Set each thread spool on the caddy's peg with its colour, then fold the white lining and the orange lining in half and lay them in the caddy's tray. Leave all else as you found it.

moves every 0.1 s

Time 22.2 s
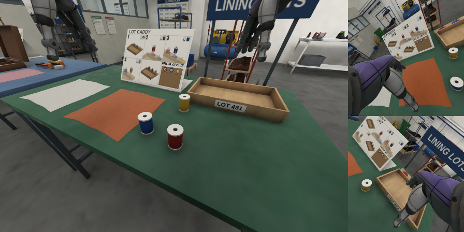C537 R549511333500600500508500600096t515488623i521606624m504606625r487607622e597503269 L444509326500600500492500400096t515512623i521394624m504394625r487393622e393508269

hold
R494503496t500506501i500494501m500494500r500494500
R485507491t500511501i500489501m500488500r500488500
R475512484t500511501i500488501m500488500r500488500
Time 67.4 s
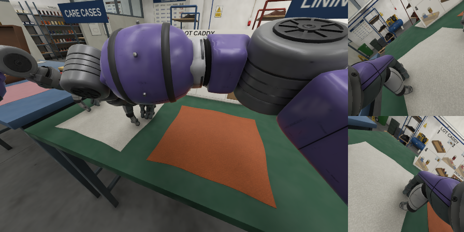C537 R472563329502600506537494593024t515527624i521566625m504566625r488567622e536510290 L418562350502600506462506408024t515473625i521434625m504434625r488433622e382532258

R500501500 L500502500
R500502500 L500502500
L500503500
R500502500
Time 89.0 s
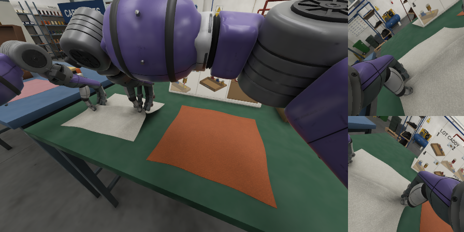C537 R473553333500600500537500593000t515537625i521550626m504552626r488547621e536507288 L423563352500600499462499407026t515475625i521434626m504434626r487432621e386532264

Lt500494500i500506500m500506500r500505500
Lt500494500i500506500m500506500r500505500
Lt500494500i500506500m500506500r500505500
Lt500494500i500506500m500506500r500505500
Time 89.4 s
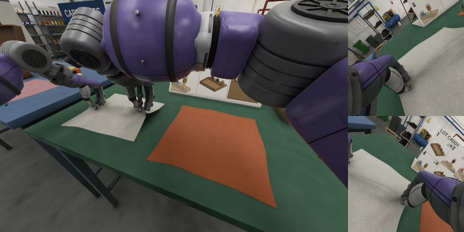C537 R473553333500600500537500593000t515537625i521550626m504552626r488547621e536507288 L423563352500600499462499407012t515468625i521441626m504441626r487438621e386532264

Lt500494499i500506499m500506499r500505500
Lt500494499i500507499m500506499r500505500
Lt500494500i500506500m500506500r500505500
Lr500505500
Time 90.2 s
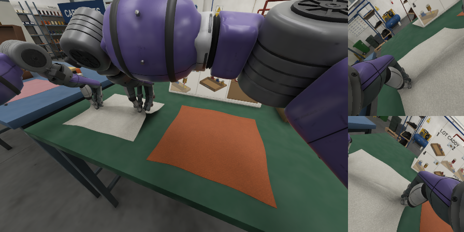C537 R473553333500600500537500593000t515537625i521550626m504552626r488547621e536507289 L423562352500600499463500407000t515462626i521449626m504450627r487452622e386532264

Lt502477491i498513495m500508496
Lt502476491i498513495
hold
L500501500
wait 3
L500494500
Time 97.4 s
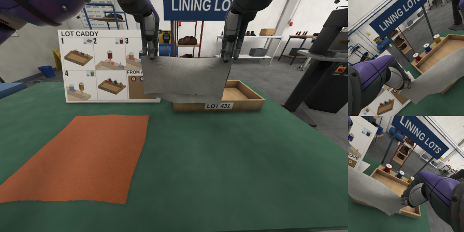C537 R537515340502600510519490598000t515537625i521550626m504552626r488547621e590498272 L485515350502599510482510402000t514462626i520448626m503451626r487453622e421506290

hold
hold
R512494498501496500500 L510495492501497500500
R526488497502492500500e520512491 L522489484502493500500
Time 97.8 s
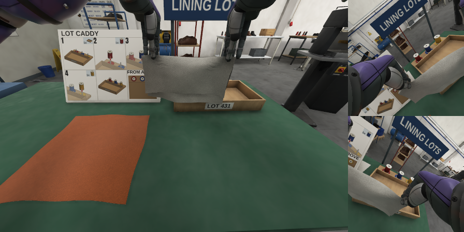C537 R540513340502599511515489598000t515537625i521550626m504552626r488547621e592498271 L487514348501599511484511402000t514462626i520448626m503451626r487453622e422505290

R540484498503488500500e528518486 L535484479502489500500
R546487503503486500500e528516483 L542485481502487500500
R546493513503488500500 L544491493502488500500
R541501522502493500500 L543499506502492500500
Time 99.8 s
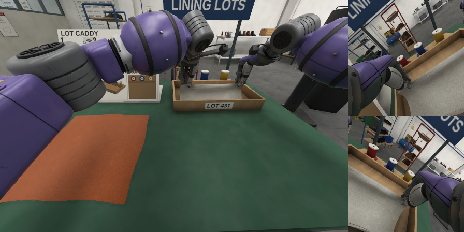C537 R571548374499599517497483599000t515537625i521550626m504552626r488547621e599521274 L517548373499599516503516401000t514462626i520448626m503451626r487453622e455517299

R500523521503500500500 L498523522503500500500
R500522521503500500500 L498522521503500500500e507510501
R500519519504500500500 L499519519503500500500
R501515517504500500500 L499514517504500500500
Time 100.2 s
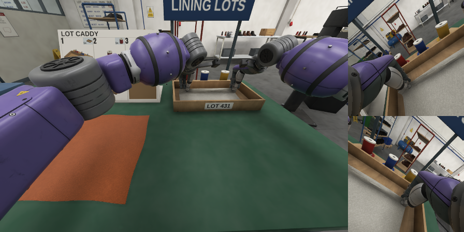C537 R571556382499598520497480598000t515537625i521550626m504552626r488547621e595526278 L516556381499598520503520402000t514462626i520448626m503451626r487453622e458522300

R501512516504500500500 L499512516504500500500
R500509515504500500500 L499509515504500500500
R500506510 L498506510
hold
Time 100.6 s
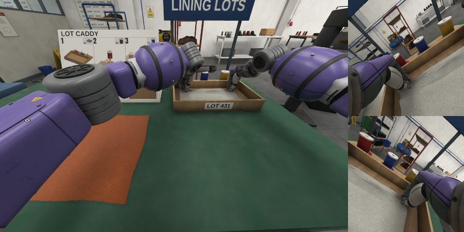C537 R571559388499597525497475597000t515537625i521550626m504552626r488547621e591529281 L516560387499597524502524403000t514462626i520448626m503451626r487453622e461525300

hold
hold
Rt502521492m501494497 Lr500499500
Rt502514494i500494497m500499498r500505501 Lt502485494i500507497m501500498r500495500
Rt501501498i501508501m500507499r500511501 Lt501499497i501494500m501491499r500491500
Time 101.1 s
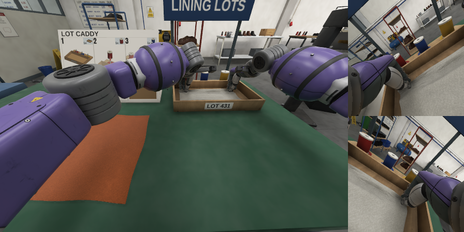C537 R571559388499597525497475597000t515537625i521550625m504553625r487549622e591529281 L516560387499597524502524403000t514462626i520449626m503450626r487451621e460525300

Rt500492499i500513500m500511499r500515501 Lt501509499i501488500m501487500r499484500
Rt500491499i500516500m500513500r500511500 Lt500510499i501485500m501487500r500487500
Rt500490501i500511498m500509501r500508499 Lt500511500i500488499m500489500
Rt500492501m500504501r500505500 Lt500505500i500495499m500495500r501495500
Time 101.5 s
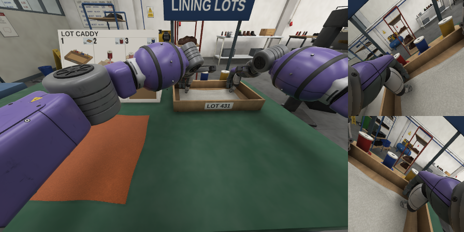C537 R571560388499597525497475597019t515531624i521564625m504566625r487563621e591529281 L516560387499597524503524403021t515471624i521434625m504436625r487437621e460525300

Rt500494501i500502500r500504500 L501500500
R499499500t500493501i500502501m500501500r500504500 L501499500t500503500i500499500m500498500r500496500
R500491502t500490501i500504501m500503500r500505500 L501490502t500505500i500497500m500496500r500495500
R500480504t500490500 L500480504t500505500
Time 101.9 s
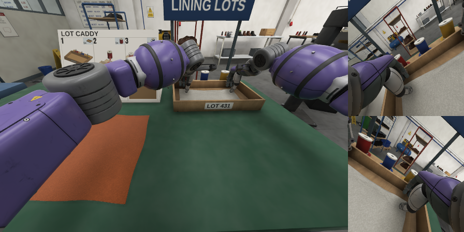C537 R571557389499597525497475597030t515523625i521568626m504568626r487568622e591528281 L516557387499597524502524403027t515475624i521432625m504432625r487432621e461524300

R500470504t500496500 L500471504t500502500
R498466500t500503500i500498500m500499500r500497500 L499467501t500497500i500502500m500502500r500502500
R490465490t500510499i500495499m500498499r500495500 L495459494499499499500t500495500i500501500m500502500r500503500
R481466479t500504500i500498500m500498500r500498500 L487454486497498497500t500498500m500502500r500502500e484474496
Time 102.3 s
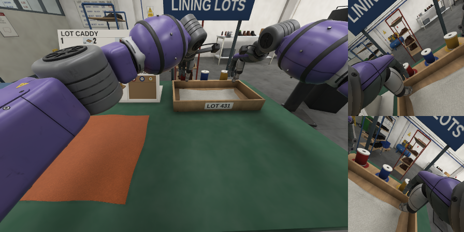C537 R569544387499597525497475597026t515526624i521566625m504567625r487566622e588522281 L515542386500597523504523403025t515473624i521433625m504433625r487433621e463518299

R469479470498501500500t500503499i500498499 L475459478493497493500t500497500i500501500m500501500r500501500
R460493464497501500500t501507499i500496499m500497500r500501500 L465466472490495489500t501492498i500505499m500503499
R456504463497500500500t500501500i500501500m500499500 L459475469489495488500t500499500i500499500m500501500
R455506462497500500500 L456477467489495489500t500502501i500500501
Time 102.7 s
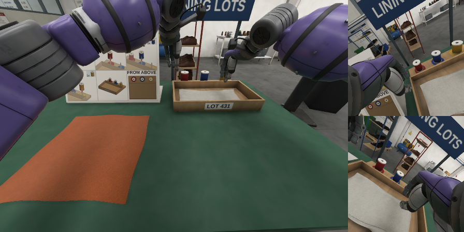C537 R553541372499597522498478597020t515529624i521564625m504565625r487567622e594519277 L501529374513598512512510401019t515469623i521434625m504435625r487433621e446511298

R456506463497500500500m500501500 L456481467490497491500e451495491
R456506463497500500500i500501500 L455485467491498493500m500499500e452496488
R456506463497500500500 L453491467493499495500t500501500
R454506461497500500500 L451494465494500497500
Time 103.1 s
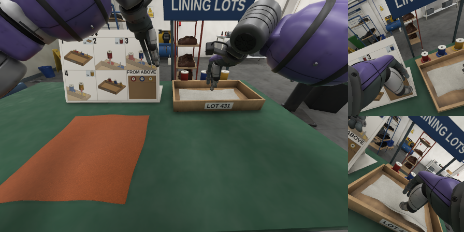C537 R534543356500598519498481598024t515527624i521566625m504566625r487567622e594517277 L483523360522597502515499401024t515473625i521434626m504434625r487433621e426510293

R456506462497501500500 L452502466496501499500
R456506463497500500500 L454507467498502502500
R456506463497500500500 L454513467500504504500e452512471
R455506462496500500500 L455517466501505505500
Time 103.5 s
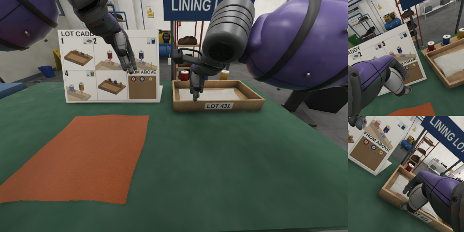C537 R519545343500599516499484599024t515527624i521566625m504566625r487567622e588515281 L466525348520598500512498401024t515473625i521434626m504433625r487433621e406514284

R455506462 L455520466502505506500
R456506463497500500500 L457521467503504506500
R456506463497501500500 L458523467503504507500
R455505462497501500500e462488511 L459523465502504507500
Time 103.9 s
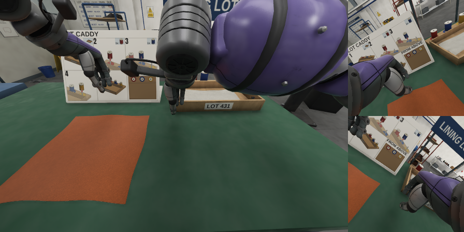C537 R500548327500599512500488599024t515527624i521566625m504566625r487567622e575513286 L448534334512599504506503400024t515473625i521434626m504433625r487433621e389521268

R456505463497500500500e460491510 L460522465502504506500
R456506462497500500500e455494509 L460523464502503505500
R455505462497500500500e452492506 L461522463501502505500
R457505464498500500500e455483500 L461521462500501504500
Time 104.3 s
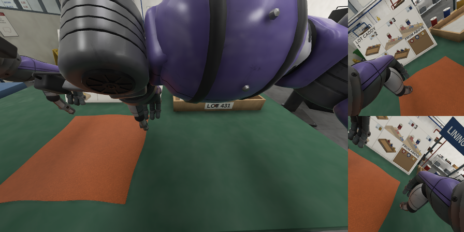C537 R480550309500600508500492600024t515527624i521566625m504566625r487567622e558509289 L430544317503600507501507400024t515473625i521434626m504433625r487433621e378527246

R465505470498500500500e462483497 L461519461500501503500
R475504478e472490497 L463519462499501502500
R487501489 L471514470499501502500
R496501496499500500500 L478510478
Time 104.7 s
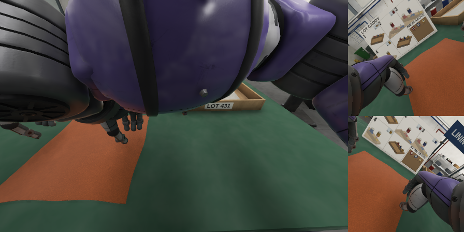C537 R471551301500600507500493600024t515527624i521566625m504566625r487567622e545504289 L416550303500600507499507400024t515473625i521434626m504433625r487433621e374529220

L489505489
L496502496
hold
hold
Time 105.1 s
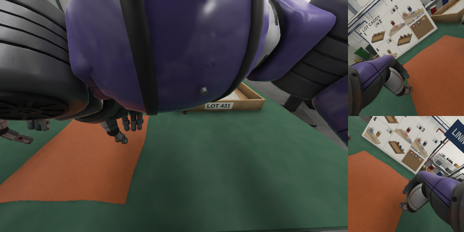C537 R471551301500600507500493600024t515527624i521566625m504566625r487567622e545504288 L414551301500600506499506400024t515473625i521434626m504433625r487433621e374529214

hold
R502510499 L502510499
R504520498 L503520499
R505523498 L503523499e501502494
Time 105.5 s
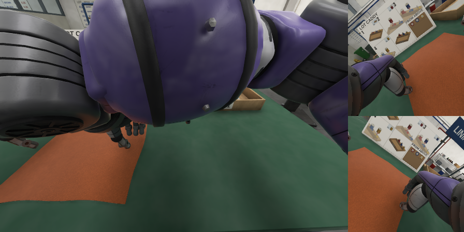C537 R472557301500600507500493600024t515527624i521566625m504566625r487567622e546506289 L414556301500600506500506400024t515473625i521434626m504433625r487433621e375529213

R503518498 L502519500e500503494
R501516499 L501516499e501501495
R500514499 L500514499e501500496
R500509500 L500508500e500500497
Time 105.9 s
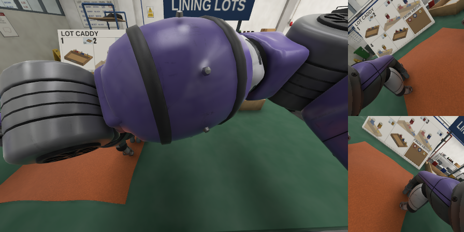C537 R473562300500600507500493600024t515527624i521566625m504566625r487567622e546509290 L415562301500600506500506400024t515473625i521434626m504433625r487433621e375530211

Le500501500
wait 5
L499501501
Rt500500501 Lt500499500
hold
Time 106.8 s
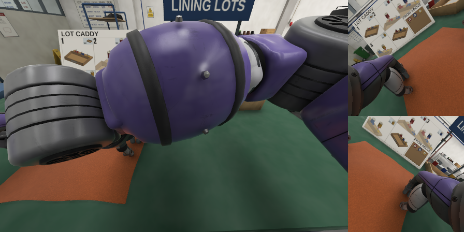C537 R473563300500600506500494600024t515527624i521566625m504566625r487567622e546510290 L415563301500600506500506400025t515474625i521434626m504433625r487433621e375530211

L500501500
hold
Rt500499500
L500502501
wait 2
R500502501 Lt500498499
R500502503t500499500 L500502504
R500502505 L500502506
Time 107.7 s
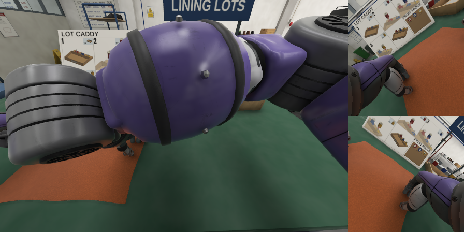C537 R473563301500600507500493600024t515527625i521566625m504566625r487567622e546510291 L415563301500600506500506400025t515473624i521434626m504433625r487433621e375530212

R501502507 L499502507
R501502507 L499502506
R500502507 L500502506t500495499
R500502507t500506499 L500502507
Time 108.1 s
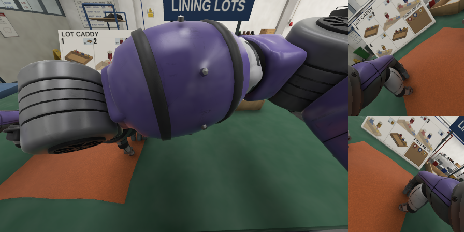C537 R473563303500600506500494600029t515522625i521566625m504566625r487567622e546510291 L415563303500600506500506400027t515475624i521434626m504433625r487433621e374530214

R500502508t500507498 L500502507t500494499
R500501507t501508498 L500502507
R500501507t501508498 L499502507
R500501506 L499502505t500494500
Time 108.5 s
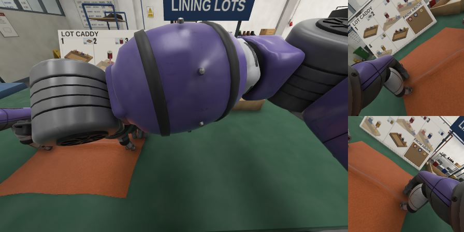C537 R473563305500600506500494600023t515528624i521566625m504566625r487567622e547510291 L415563306500600506499506400025t515474624i521434626m504433625r487433621e374530216

Rt500500501
R500500501t499497501 L500502502
hold
Lt501493499
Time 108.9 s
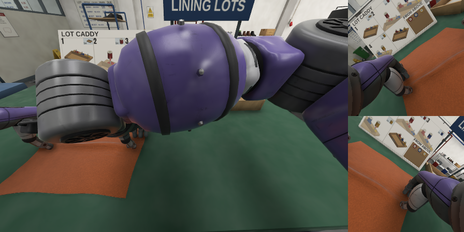C537 R473563306500600507500493600022t516529624i521566625m504566625r487567622e547510291 L415563306500600506499506400026t514474625i521434626m504433625r487433621e374530217

Rt499497501
Lt501492498
R500502501 Lt501492498
R500502503 L499502503
R500502505t499497500 L499502504
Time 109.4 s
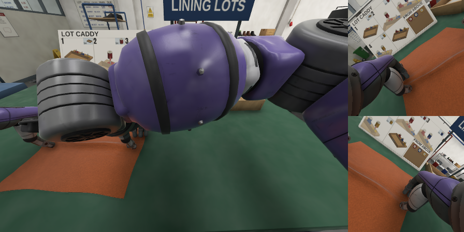C537 R473563307500600507500493600024t515527625i521566625m504566625r487567622e547510291 L415563307500600506499506400020t515469624i521434626m504433625r487433621e374530217

R500502506 L500501504
R500503507 L500501504t500498499i500500499
R501503506t500502500 Lt500499500
Lt500501500
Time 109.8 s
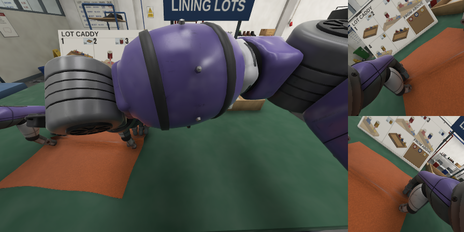C537 R473563308500600506500494600030t514521625i521566625m504566625r487567622e548511291 L415563308500600506500506400019t515468623i521434625m504433625r487433621e374530218

Rt501508499i500498500m500499500r500495500
Rt501514497i500495499m500497499r500494500 Lt500502501
Rt501517497i500494499m500496499 L500501501t500503501
R500502502t501514497r500497500 Lt500503501
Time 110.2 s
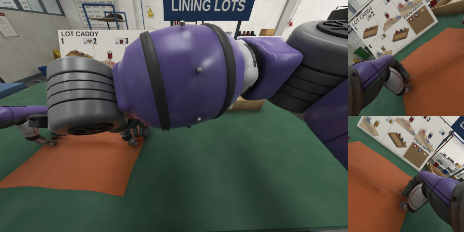C537 R473563308500600506500494600019t515529624i521562625m504564625r487562622e548511291 L415563308500600506500506400020t515469624i521434625m504433625r487433621e374530218

R500500502t501506499r500498500 Lt500504501
R500500502t500501500r500497500
R500500503t500497501i500501500 Lt500504501
Rm500500501 Lt500504501
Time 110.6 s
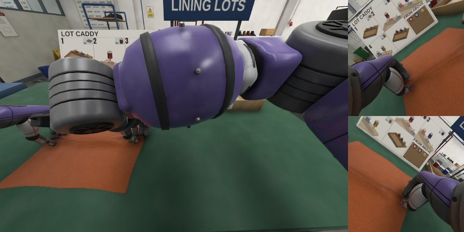C537 R473563309500600507500493600012t516534623i521561624m504562624r487558622e548511291 L415563308500600506500506400022t515471624i521434625m504433625r487433621e374530218

Rt500497501i500502501r500499500 Lt500505501
Rt500497501
Rr500499500 Lt499505501
Rm500499500
Ri500499500r500499500 Lt499506501
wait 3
R499498499498500500500 L500499499498500500500t499510500i500496500m500496500r500496500
